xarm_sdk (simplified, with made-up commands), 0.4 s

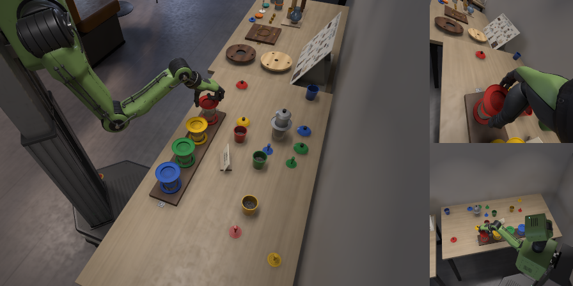R 516 -151 122, 2 0 -100, 100 1 2, 81, tips 16 -1 124, 24 94 125, 6 95 125, -10 40 63. Base. Camera 188 -955 900, 26 58 -77, 91 -41 0
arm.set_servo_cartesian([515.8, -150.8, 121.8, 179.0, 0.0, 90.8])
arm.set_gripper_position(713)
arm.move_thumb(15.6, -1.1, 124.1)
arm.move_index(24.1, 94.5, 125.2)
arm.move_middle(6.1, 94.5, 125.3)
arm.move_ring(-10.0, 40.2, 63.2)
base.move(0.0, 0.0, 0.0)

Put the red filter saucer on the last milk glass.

arm.set_servo_cartesian([516.3, -149.4, 103.7, 178.9, 0.0, 91.1])
arm.set_gripper_position(704)
arm.move_thumb(15.6, -1.0, 124.1)
arm.move_index(24.0, 93.6, 125.3)
arm.move_ring(-10.0, 40.3, 63.1)
base.move(-0.1, 0.0, 0.0)
